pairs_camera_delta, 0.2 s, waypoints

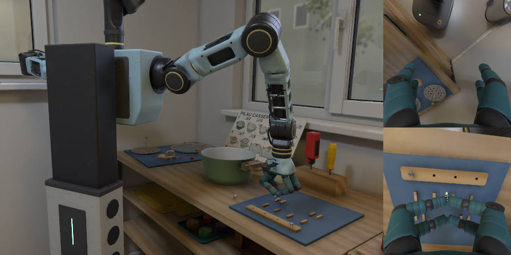R 279 221 995, -1 99 16, -65 -13 75, 1, tips 19 -8 109, 19 9 109, -19 7 108, -19 -7 108. L -390 -86 1453, -2 99 16, -99 -4 12, 112, tips 19 66 131, 19 -66 131, -19 -66 131, -19 66 131. Base. Camera 446, 1 -99 -16

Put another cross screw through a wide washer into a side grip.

R: position x=+2 y=-39 z=+57 rotation rx=+0.0 ry=-5.4 rz=-0.8 grip=-1 thumb thumb_x=+0 thumb_y=+1 thumb_z=-1 index index_x=+0 index_y=-3 index_z=-2 middle middle_x=+0 middle_y=-1 middle_z=-1 ring ring_x=+0 ring_y=+1 ring_z=-1 | L: position x=+0 y=+0 z=+1 | base forward=+0 left=+0 turn_left=+0.0
